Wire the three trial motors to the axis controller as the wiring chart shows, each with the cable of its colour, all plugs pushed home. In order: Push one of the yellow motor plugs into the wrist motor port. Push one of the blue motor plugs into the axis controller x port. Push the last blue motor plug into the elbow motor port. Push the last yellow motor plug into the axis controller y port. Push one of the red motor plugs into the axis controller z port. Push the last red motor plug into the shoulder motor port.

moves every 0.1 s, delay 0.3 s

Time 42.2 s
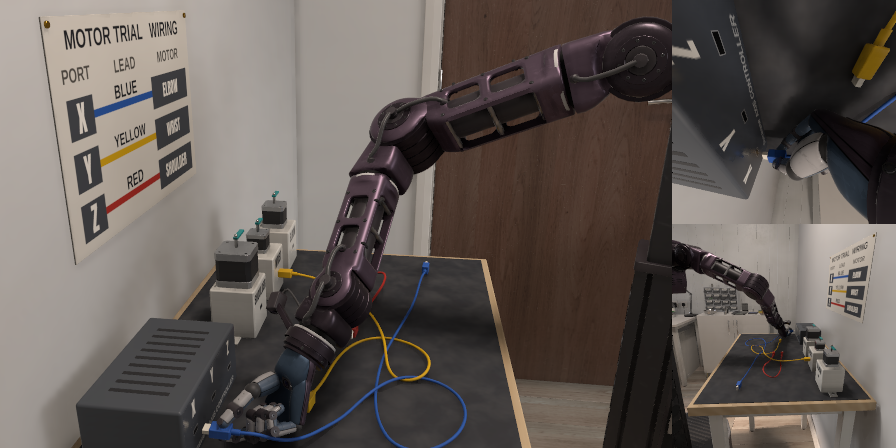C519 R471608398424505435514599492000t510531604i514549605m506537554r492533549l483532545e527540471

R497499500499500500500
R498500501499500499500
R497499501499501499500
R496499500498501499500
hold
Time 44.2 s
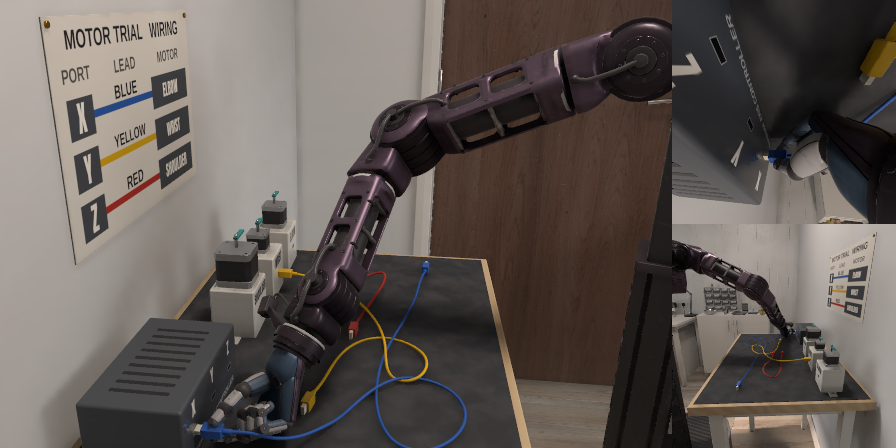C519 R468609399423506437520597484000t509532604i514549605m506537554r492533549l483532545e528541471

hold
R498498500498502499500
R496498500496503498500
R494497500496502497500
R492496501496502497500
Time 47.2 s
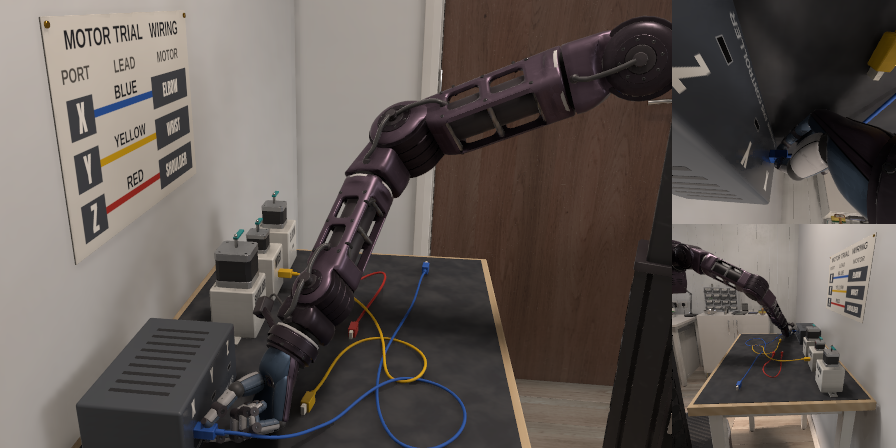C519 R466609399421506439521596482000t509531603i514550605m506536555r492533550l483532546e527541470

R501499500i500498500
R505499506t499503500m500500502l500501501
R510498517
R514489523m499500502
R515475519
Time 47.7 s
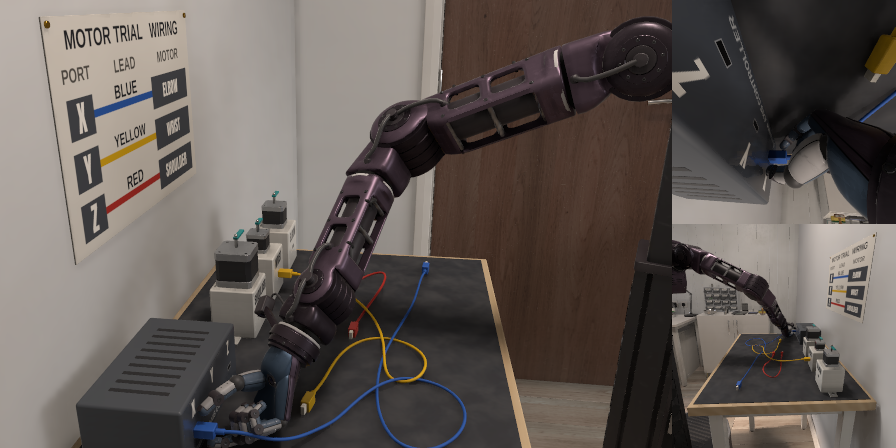C519 R467609399421506439521596482014t513520604i512558605m506536560r491534556l482532549e527541471

R517465509
R519464499e495464510
R521472493e495473503
R522482492
R517491494
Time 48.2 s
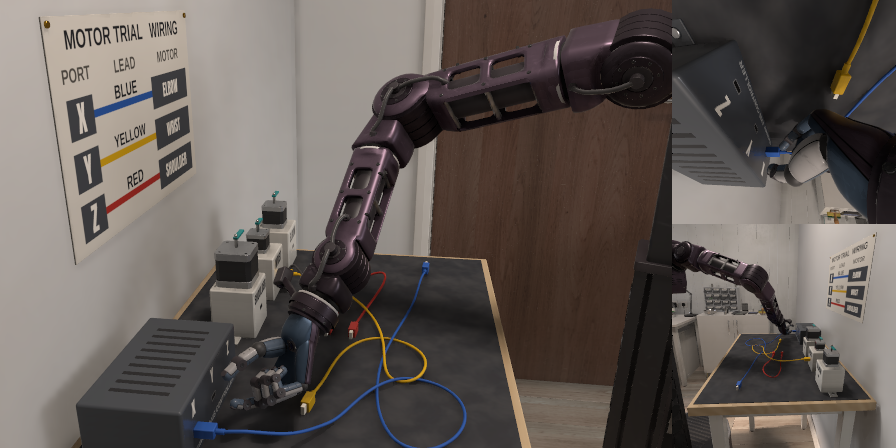C519 R473600408421506439522596482012t513522604i512557605m505536562r491534556l482533550e528530481

R508496497
hold
hold
hold
hold
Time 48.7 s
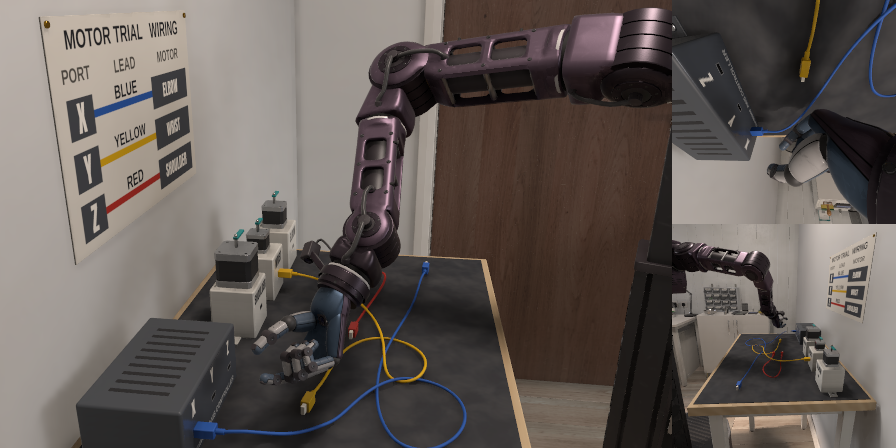C519 R482592405421506439522596482012t513522604i512557605m505536562r491534556l482533550e527522482

hold
R500500500
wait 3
B501501497
B506504487
B513509472
B520513458
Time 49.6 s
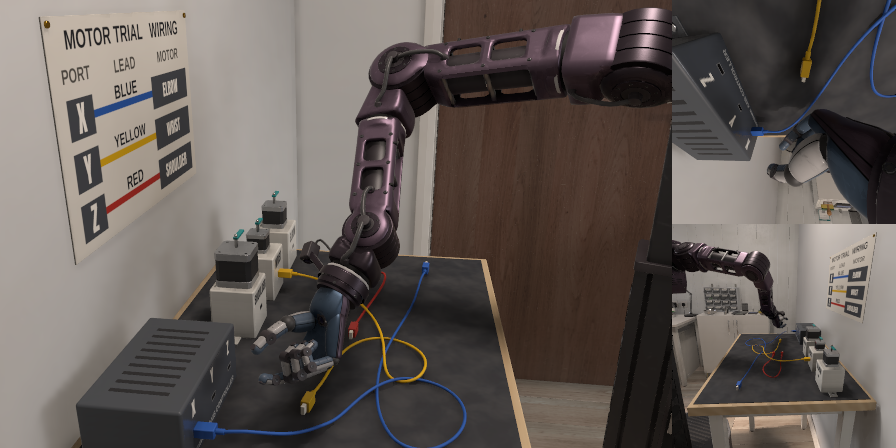C519 R481592405421506439521596482012t513522604i512557605m505536562r491534556l482533550e527522482

B525516447
B529518438
B532520432
B534521428
B534520428
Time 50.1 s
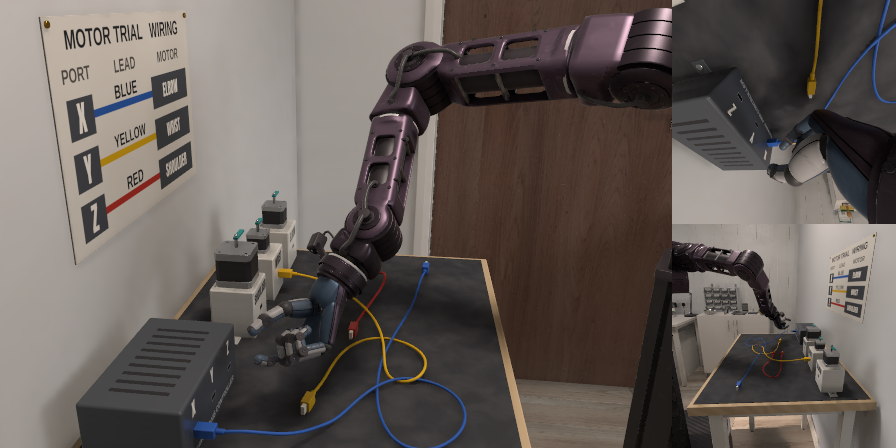C519 R479592417413506451519596479012t513522604i512557605m505536562r491534556l482533550e533522485

B532519432
B529518438
B525516448
B519512459
B513508471
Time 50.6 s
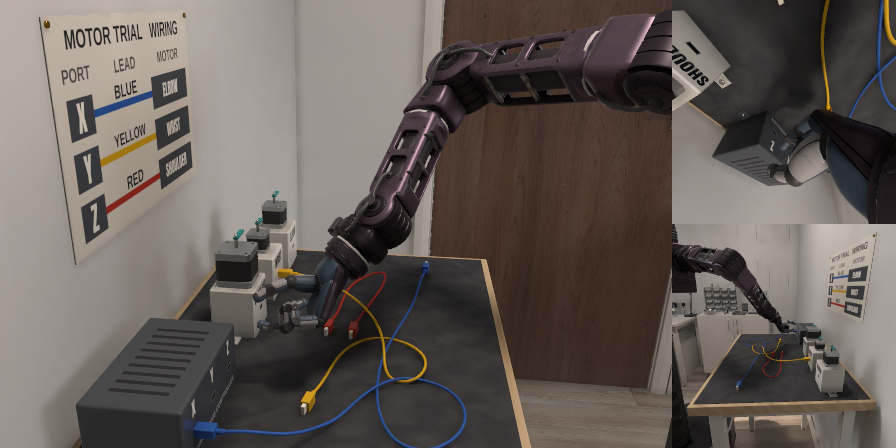C519 R478592439403506476512596475012t513522604i512557605m505536562r491534556l482533550e549522490

B506504487
hold
hold
hold
hold
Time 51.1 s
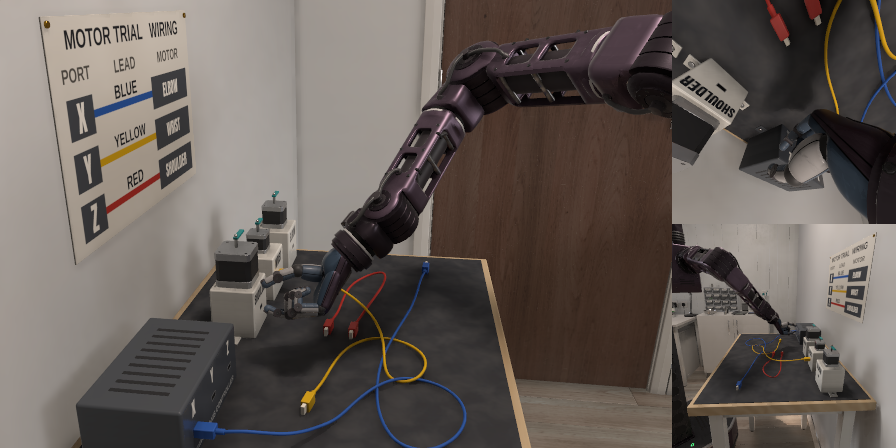C519 R479592448401506487510596474012t513522604i512557605m505536562r491534556l482533550e557522491

hold
hold
hold
R504500502496506502500
R508500506492511504500
R512500509489514505500
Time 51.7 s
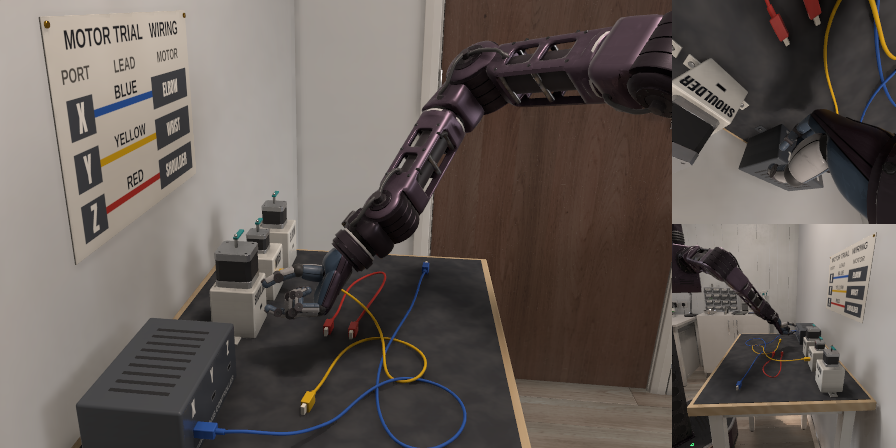C519 R479592448401506487509596474012t513522604i512557605m505536562r491534556l482533550e557522491

R513500511489515505500
R514500512489515506500
R514500513489515506500
R516501514489515506500
R517501515489516506500
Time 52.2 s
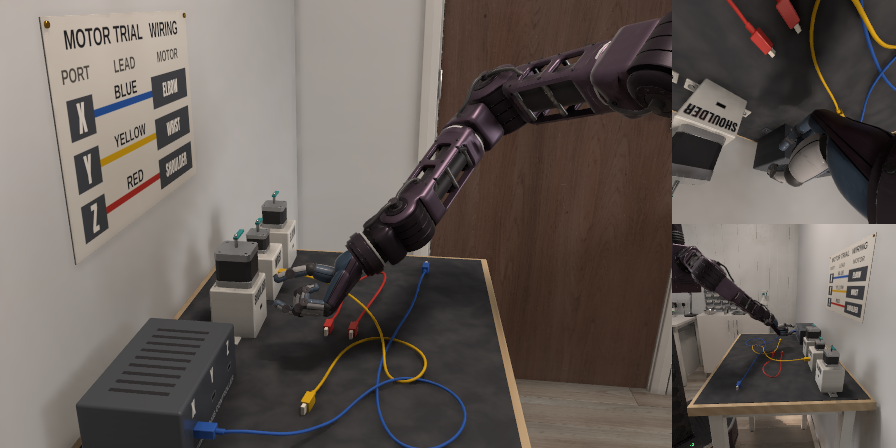C519 R483592452400500505498592460012t513522604i512557605m505536562r491534556l482533550e567532494

R517500516489516505500
R517500516489515505500
R518501517489515506500
R518501518490515506500
R518501519490515505500
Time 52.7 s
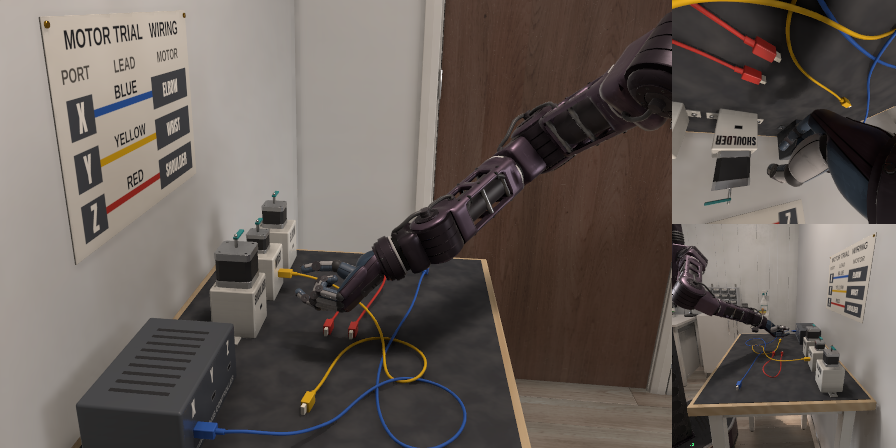C519 R491592461406494533476581446012t513522604i512557605m505536562r491534556l482533550e586547493

R519501519489515505500
R519501519489515506500
R519500519489515506500
R519500519489516506500
R519501520490516505500
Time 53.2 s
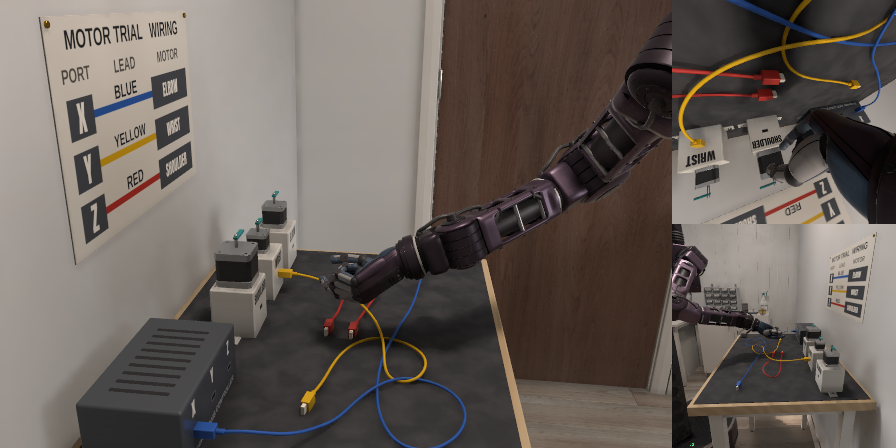C519 R501592472418495558454566441012t513522604i512557605m505536562r491534556l482533550e603557487

R518501520490515505500
R518501520489515505500
R519501520489515506500
R519501520489516506500
R518502520489516505500
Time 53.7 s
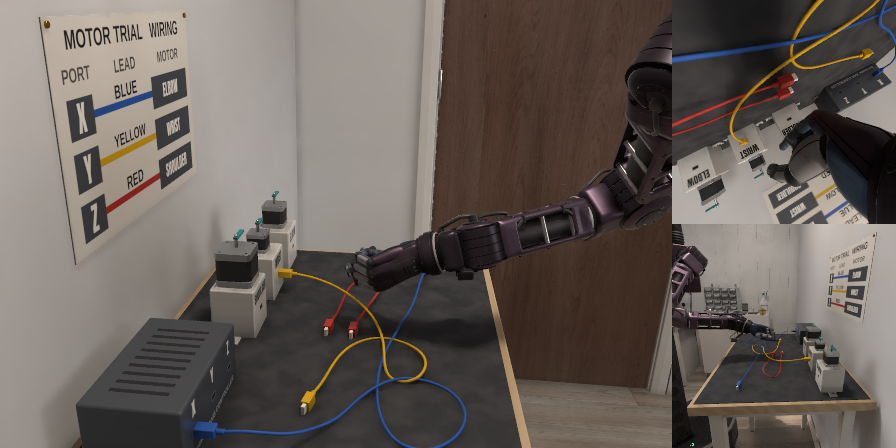C519 R511593484437502578433549445012t513522604i512557605m505536562r491534556l482533550e616564478

R517502520490515505500
R517502520490515505500
R518502520489515505500
R517502519489515505500
R516502519489516505500
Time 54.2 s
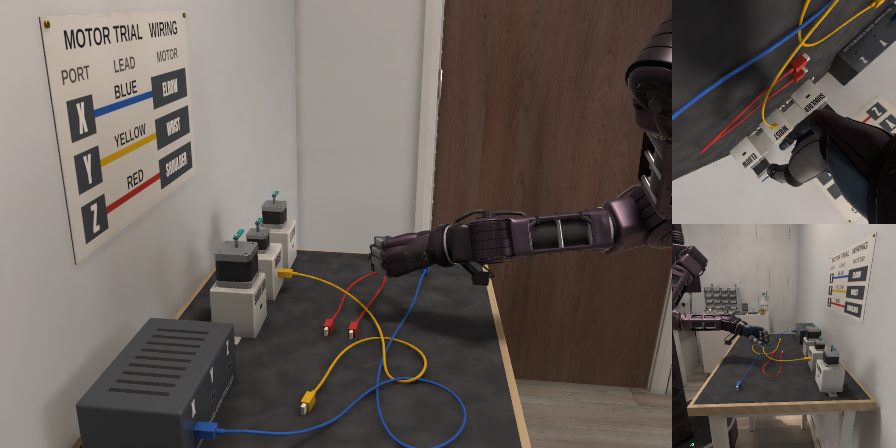C519 R522594496460514590415532457012t513522604i512557605m505536562r491534556l482533550e624568469

R516502518489516505500
R515502518490515505500
R515503518490515505500
R514504517489515505500
R512504516489515505500
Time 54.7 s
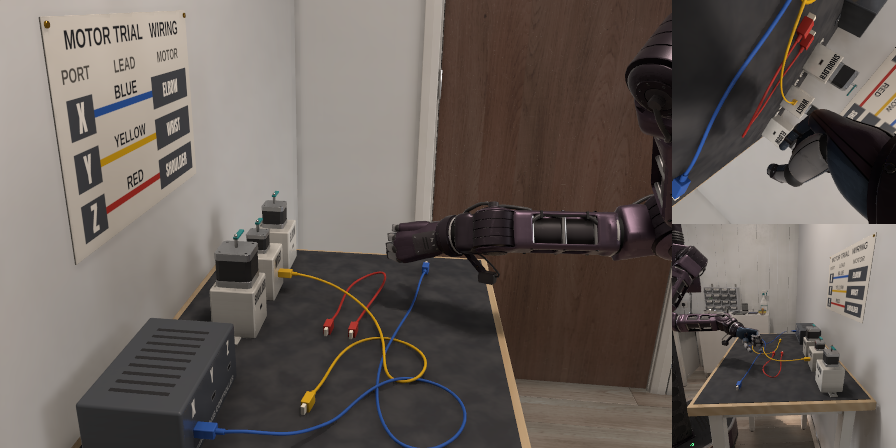C519 R531596506484531594404517478012t513522604i512557605m505536562r491534556l482533550e626571464

R511505515489516505500
R510506514489516505500
R509507513490515505500
R508508512491513505500e491504500
R506509510492512504500e491503501
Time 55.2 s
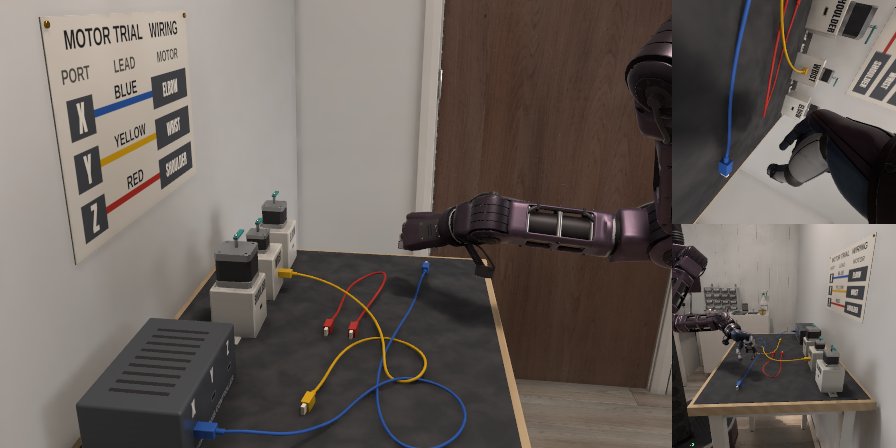C519 R539599516505549587400506502012t513522604i512557605m505536562r491534556l482533550e624573462

R503506505495507502500e494502500
hold
hold
hold
hold
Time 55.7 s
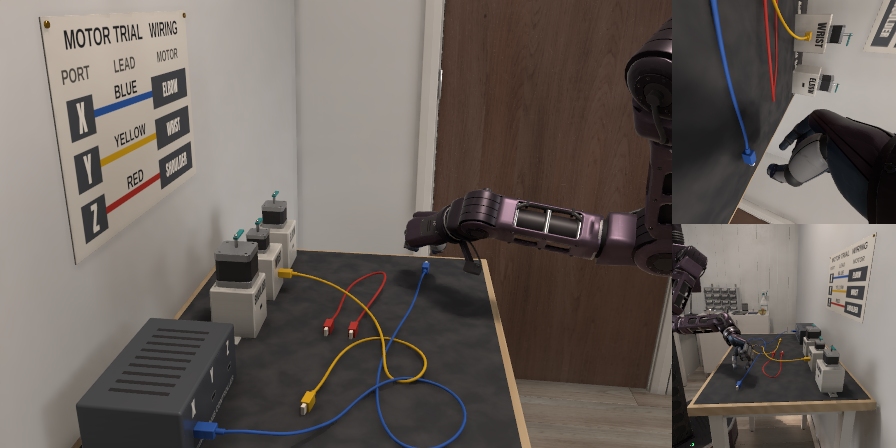C519 R543604522519562576403501523012t513522604i512557605m505536562r491534556l482533550e620575461

hold
hold
R499499499
hold
R499499499
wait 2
R502503506
R504507513501500501500
R504512513
R503517509501500501500
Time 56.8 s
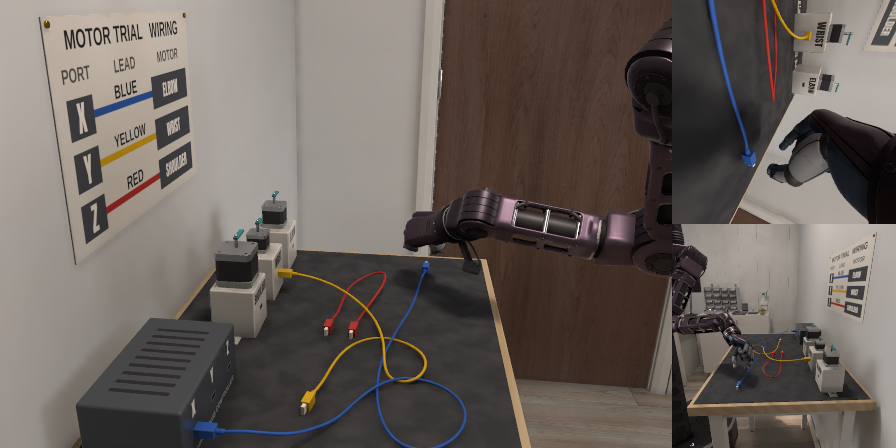C519 R543604522519562576403501523012t513522604i512557605m505536562r491534556l482533550e620575461

R501518504501500500500
R500517501
R500514500
R500511499
R500506499
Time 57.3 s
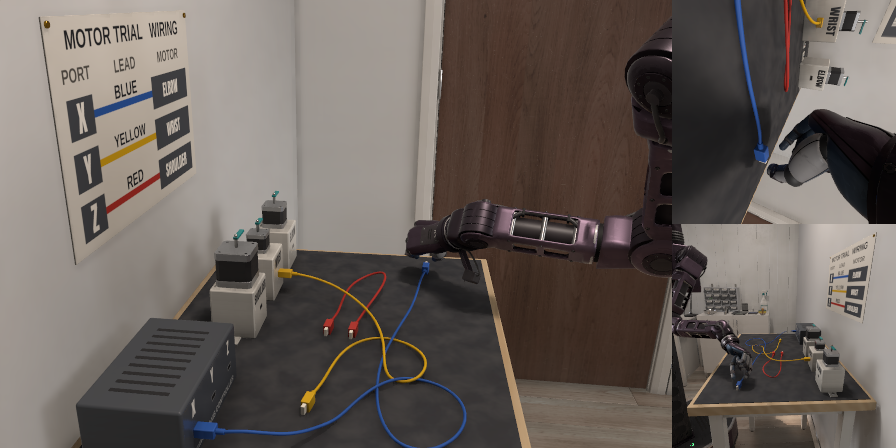C519 R544610527518562577403500524012t513522604i512557605m505536562r491534556l482533550e619576461

hold
hold
hold
Rt500505500i501495500
R500499498
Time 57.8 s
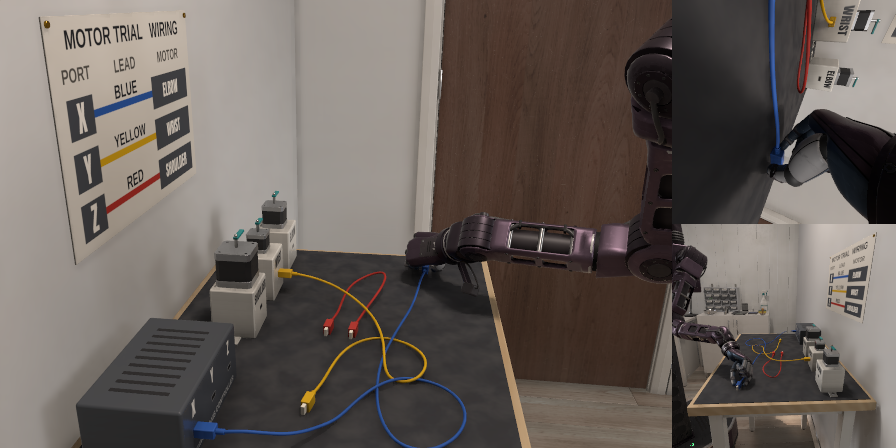C519 R544615528518562577403500524012t513522604i512557605m505536562r491534556l482533550e618577459

hold
Rt499504500i500495500
R499499499t499504500
Rt500504500i500495500
Rt500501500i500498500
Rt501511496i502489496m500500499r500500499l500500499
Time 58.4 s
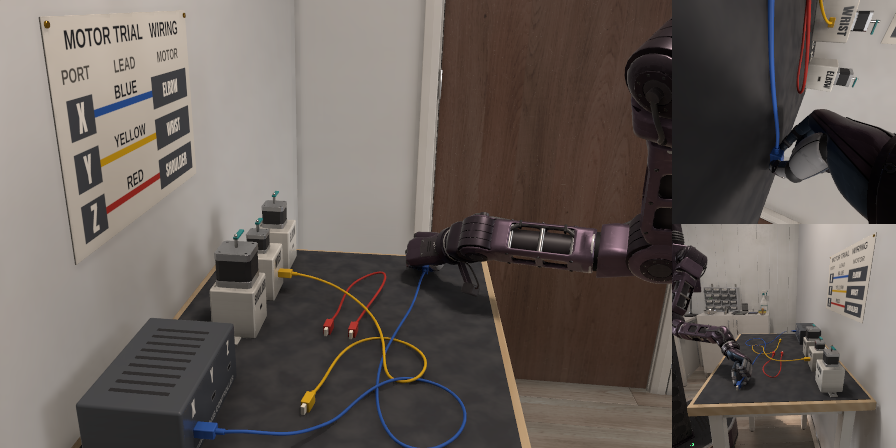C519 R544615527518562577403500524004t513527605i513551605m505536562r491534556l482533550e618577459

Rt502521491i504479490m501500497r500500497l501500498
Rt503527487i505474486
Rm500500497l501501498
Rt504527487m500500497r500500498l501500498
Rr500500498l500500498
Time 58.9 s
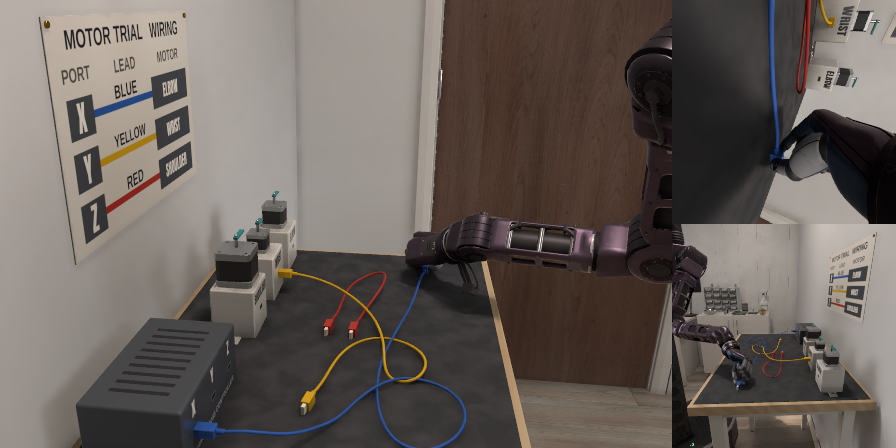C519 R544615527518562577403500524000t512529604i514548605m505536560r491534554l482533548e618577459

Ri505474486m500500497r500500498l500500498
hold
Rm500500498r500500498l500501498
hold
Rm500500498r500501498l501499501
hold
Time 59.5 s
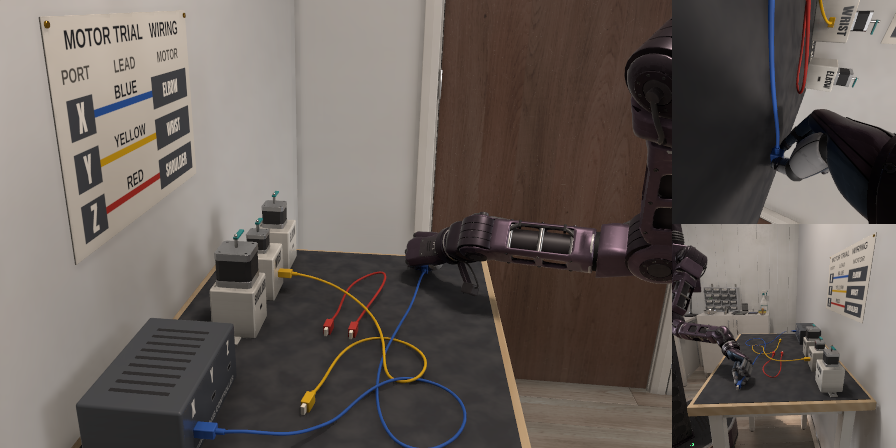C519 R544615527518562577403500524000t512530604i513548605m505537556r491534551l482533545e618577459

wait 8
R500488499
R500478499
R501472499
R500472498
R500475499
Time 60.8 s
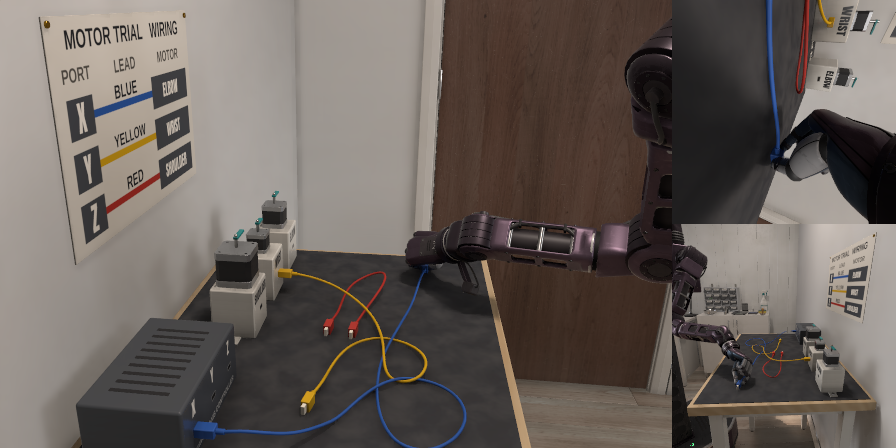C519 R544614527518562577403500524000t512530604i513548605m506537553r492535549l483532545e618576460

R500481499
R500489499
hold
hold
hold
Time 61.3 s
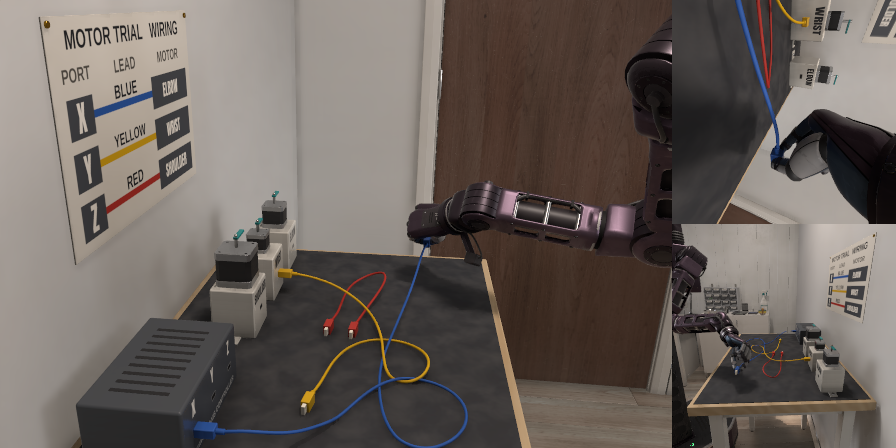C519 R544601527518562577403500524000t512530604i513548605m506537553r492535549l483532545e621573464

B497497500
B490487501
B483477501
B480474501
B484479501
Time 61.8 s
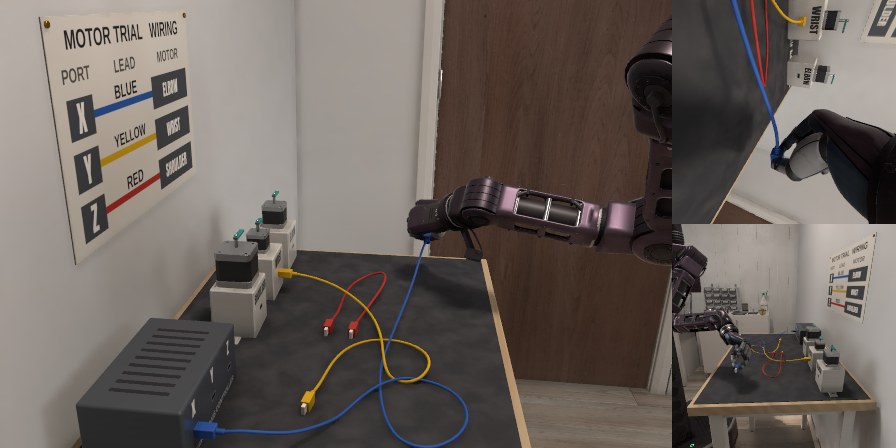C519 R544600528518561577403500524000t512530604i513548605m506537553r492535549l483532545e621573465

hold
hold
hold
hold
hold
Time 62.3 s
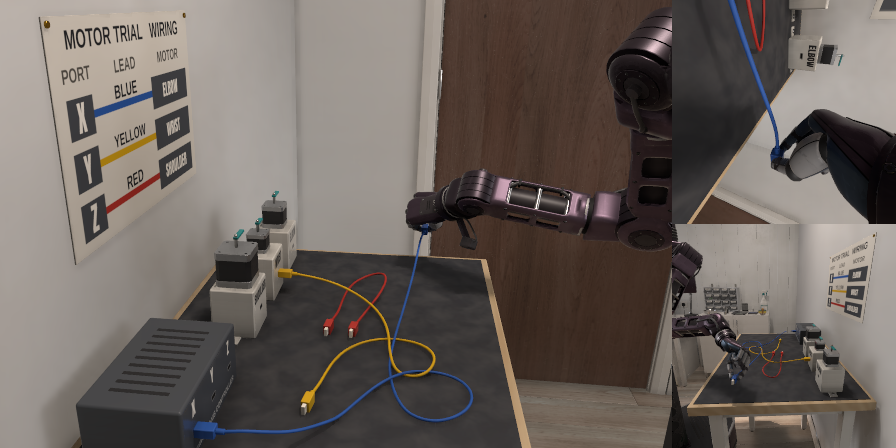C519 R545601542518562576403500523000t512530604i513548605m506537553r492535549l483532545e622573478

hold
R500499499
hold
hold
hold
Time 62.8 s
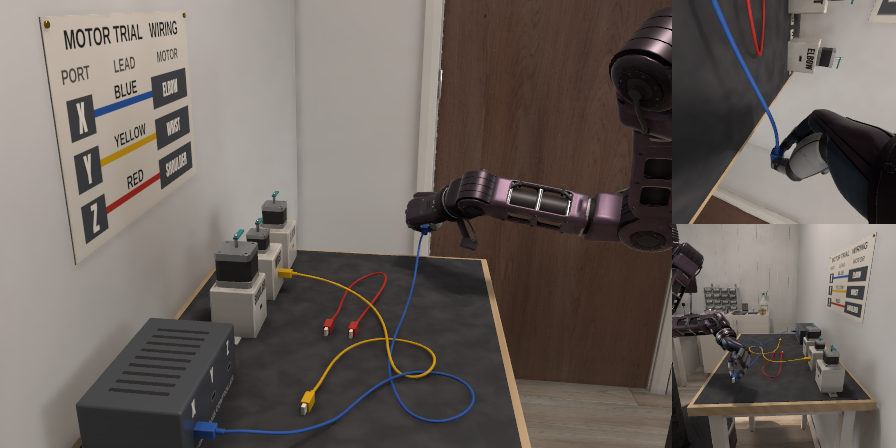C519 R545600540518562577403500523000t512530604i513548605m506537553r492535549l483532545e622573478

hold
hold
R499499498501499499500
R497496498504495497500
R494493498507491494500
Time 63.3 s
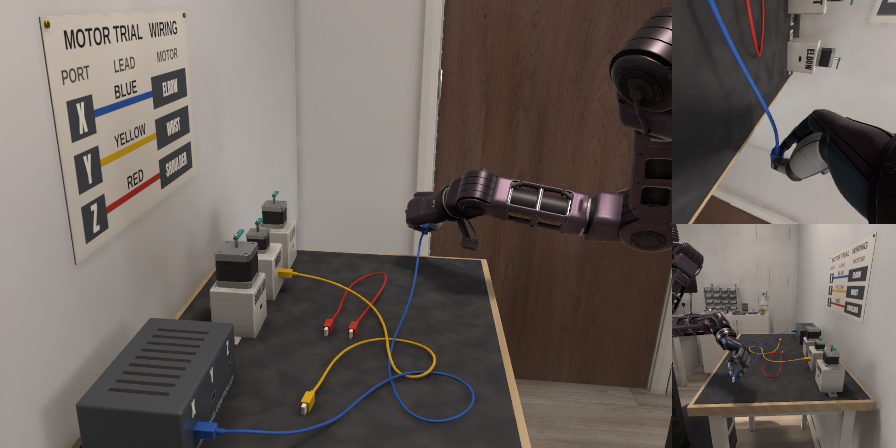C519 R545600540518562577403500523000t512530604i513548605m506537553r492535549l483532545e622572478

R491493497509488492500
R489495497511487491500
R488497497511486490500
R487498497511486490500
R486498497511486491500
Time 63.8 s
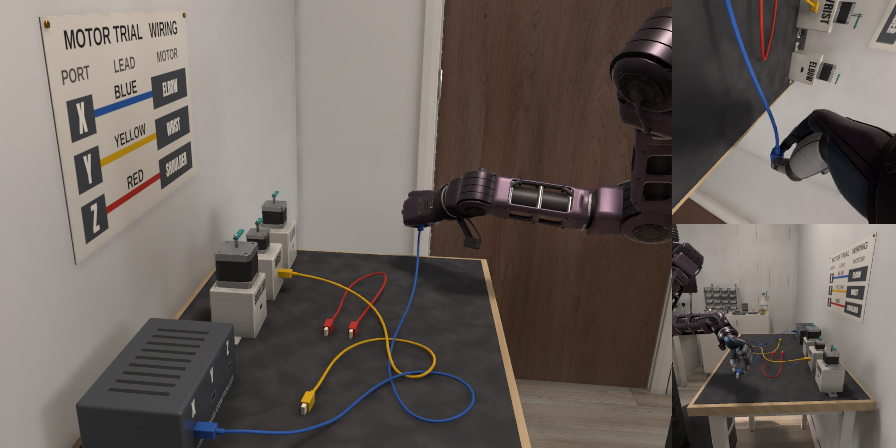C519 R542598540512552585401507510000t512530604i513548605m506537553r492535549l483532545e623570480

R485499497511486491500
R484499497510486490500
R484500497510487490500
R484500497511487491500
R483500497511486491500
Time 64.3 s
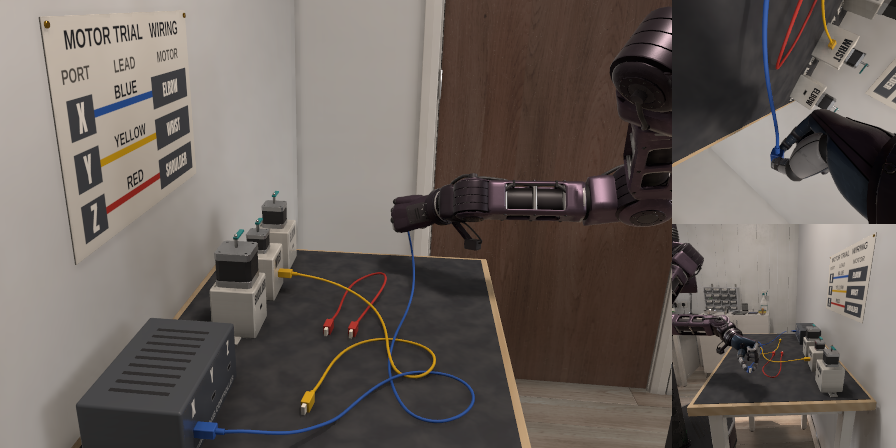C519 R534596539497533595404524489000t512530604i513548605m506537553r492535549l483532545e622566487

R483500497510486491500
R483500497510486491500
R482501497511486490500
R482501498511487490500
R482501498511487491500
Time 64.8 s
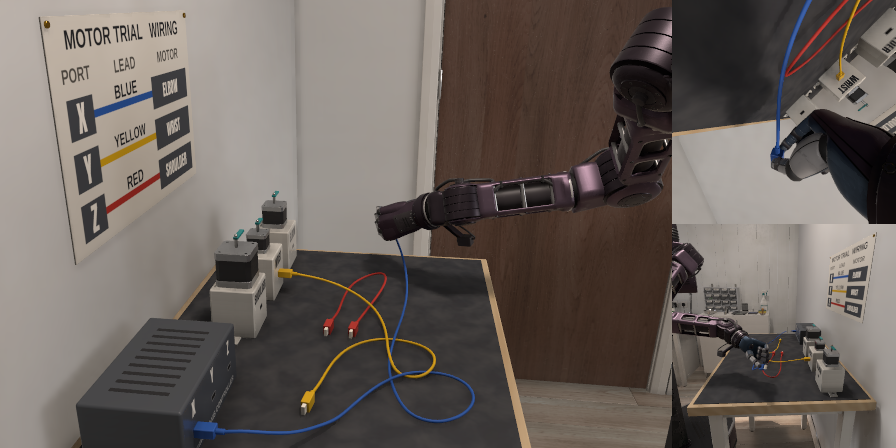C519 R525596538477516596414543473000t512530604i513548605m506537553r492535549l483532545e618560494

R483501498510486491500
R483501498510486490500
R482502498511486490500
R482503498511486490500
R482502498511486491500
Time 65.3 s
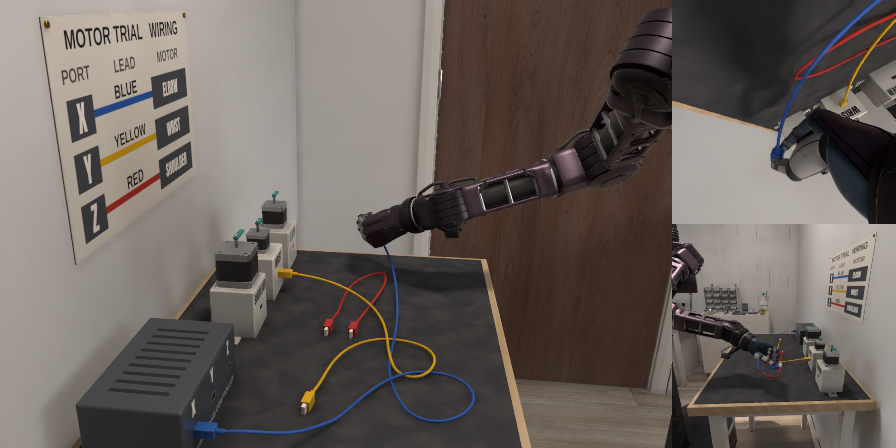C519 R515596537456503590431562464000t512530604i513548605m506537553r492535549l483532545e612554501

R483502499510486491500
R484503499510486490500
R484503499511487490500
R484504499511487490500
R484504499511486491500
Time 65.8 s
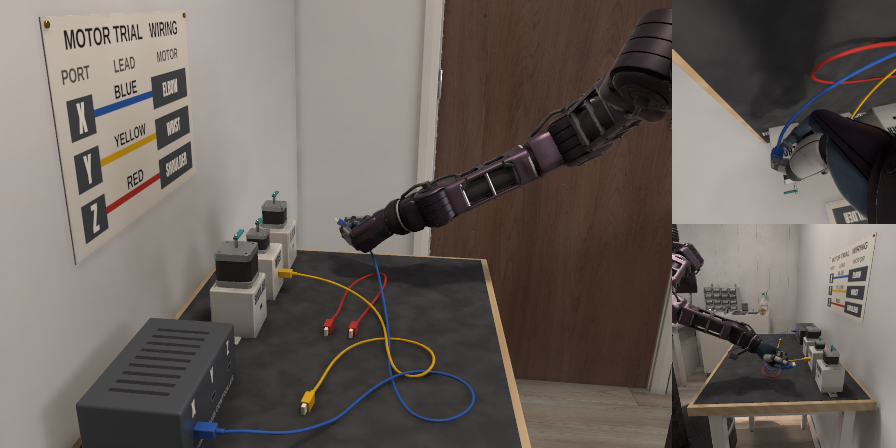C519 R506598537435496576452580463000t512530604i513548605m506537553r492535549l483532545e602547506

R485504499510486491500
R486505499510486490500
R486507500511487490500
R487508500511487490500
R487509500510487490500
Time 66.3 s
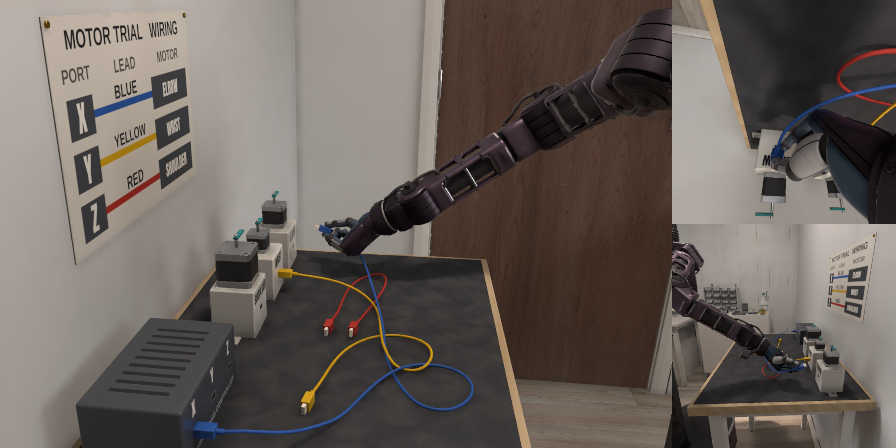C519 R497600536418495557475592471000t512530604i513548605m506537553r492535549l483532545e592540510

R488512500509488491500
R490513501508491493500
R494509500505494496500
hold
hold
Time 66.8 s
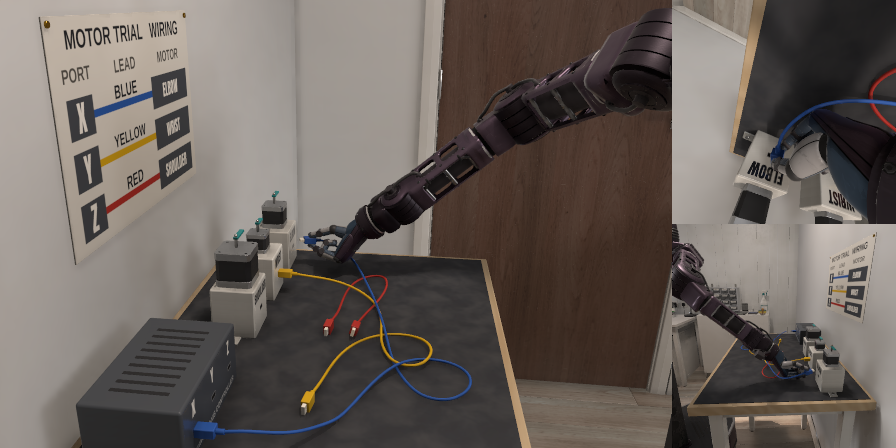C519 R490606536407501536495599486000t512530604i513548605m506537553r492535549l483532545e580538509

hold
hold
hold
hold
hold
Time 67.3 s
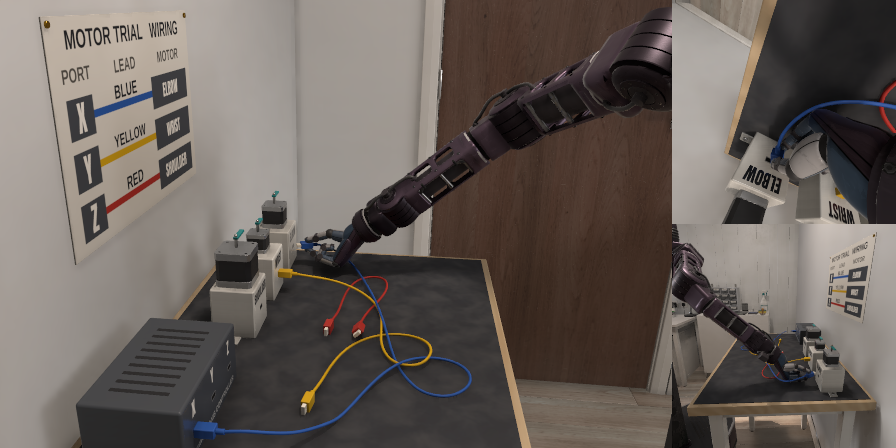C519 R489608536406502533498599488000t512530604i513548605m506537553r492535549l483532545e578539508

hold
hold
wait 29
R499500497501508499500
R498501496502516497500
R498501496502520496500
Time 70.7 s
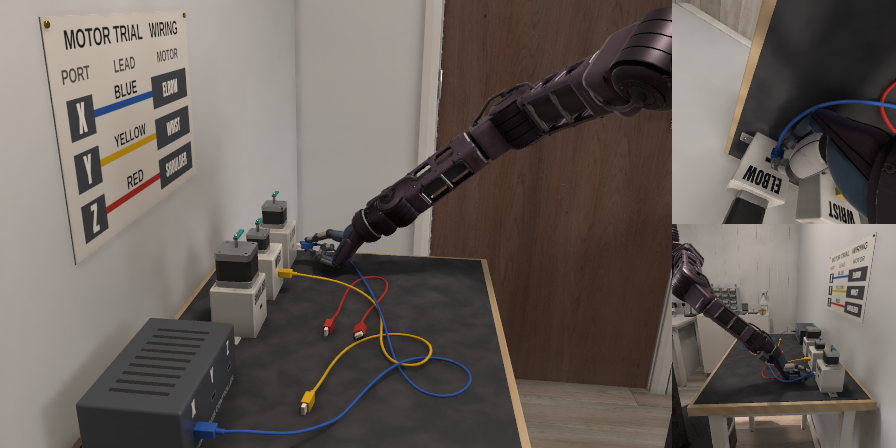C519 R489608536406502533498599488000t512530604i513548605m506537553r492535549l483532545e578539508

R498501498503520496500
R498500498503519496500
R497499498502518495500
R499499498501512497500
hold
